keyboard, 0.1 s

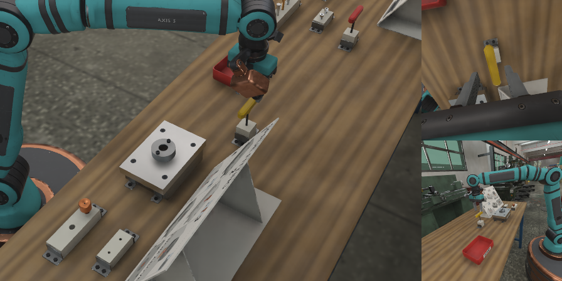R 113 883 987, 0 100 0, 85 0 -52, 46. Camera 1041, 1 73 68, 100 -2 0

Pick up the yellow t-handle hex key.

> f16
